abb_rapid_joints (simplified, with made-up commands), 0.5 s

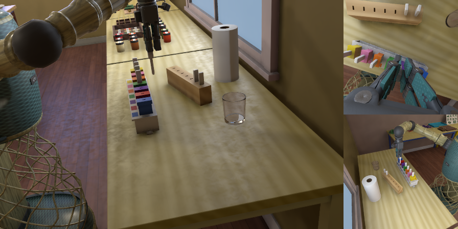R joints 111 40 88 101 108 98 -130, 716 -121 254, 1 1 -100, 22 -98 0, 10. Torso joints 553. Camera 801 -1383 604, -3 89 -45, 99 -2 -11
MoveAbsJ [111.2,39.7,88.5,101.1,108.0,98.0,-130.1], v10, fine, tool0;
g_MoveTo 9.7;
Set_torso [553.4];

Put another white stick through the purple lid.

MoveAbsJ [111.2,45.9,88.0,109.8,107.9,97.0,-123.8], v150, fine, tool0;
g_MoveTo 7.0;
